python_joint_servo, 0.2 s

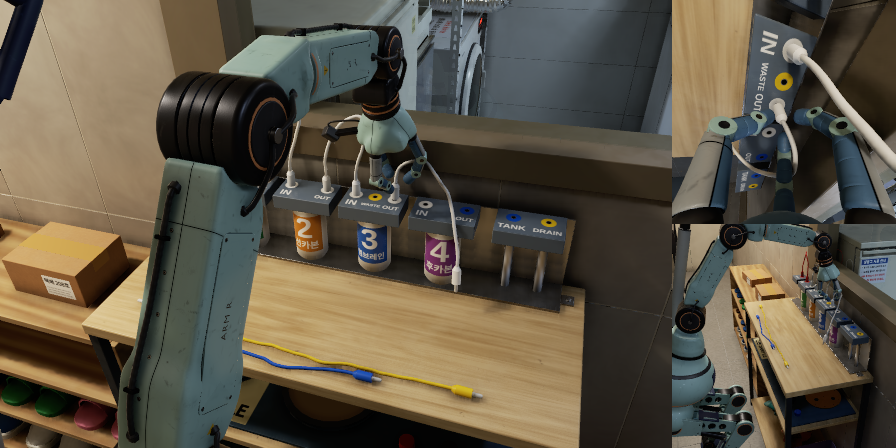R joints 6 12 77 -1 62 9, 582 -69 195, 26 -7 -96, 93 -24 27, 26, tips 0 -21 147, 18 11 147, -18 11 147. Torso joints 53. Base. Camera -277 -303 718, 76 31 -57, 34 -94 -5
arm.servo_j([0.110, 0.204, 1.346, -0.023, 1.085, 0.159])
arm.gripper.move(0.026)
arm.move_thumb(0.000, -0.021, 0.147)
arm.move_index(0.018, 0.011, 0.147)
arm.move_middle(-0.018, 0.011, 0.147)
torso.move(0.053)
base.move(0.000, 0.000, 0.000)

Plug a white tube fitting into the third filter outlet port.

arm.servo_j([0.108, 0.210, 1.376, -0.022, 1.050, 0.153])
arm.move_middle(-0.018, 0.012, 0.147)
